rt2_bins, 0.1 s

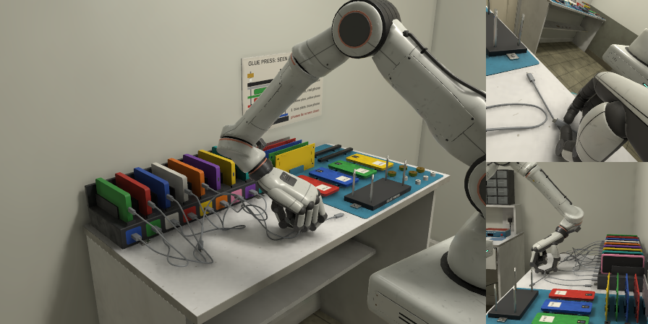R 518 54 3, 4 -17 -99, -82 -56 6, 0, tips 24 52 155, 26 77 156, 9 64 90, -14 60 80, -31 59 73. Base. Camera -288 748 572, 79 -51 -34, -55 -84 -2

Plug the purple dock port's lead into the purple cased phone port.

0 128 128 128 128 128 128 254 128 128 128 128 128 128 128 128 128 128 128 128 128 128 128 128 128 128
